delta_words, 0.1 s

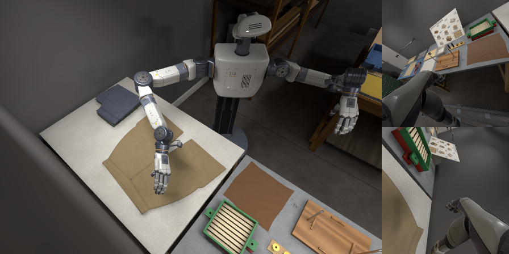R -168 912 376, -47 73 -50, 49 -25 -84, 96, tips 15 -9 124, 21 104 125, 4 105 125, -12 105 122, -28 103 103. L 675 789 621, 1 100 -2, 16 2 99, 96, tips 15 9 124, 21 -104 125, 4 -105 125, -12 -105 122, -28 -103 103. Base. Camera 1061, -1 80 61, 100 2 0

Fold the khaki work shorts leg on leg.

R left 5 down 2 near 4 tipaway 1 ccw 1t500500500i500498501m500497500r500498500l500499501 L left 43 down 4 near 6 tipnear 2 cw 7 close 1t500500500i500501500m500503500r500502500l500501501 B500500500
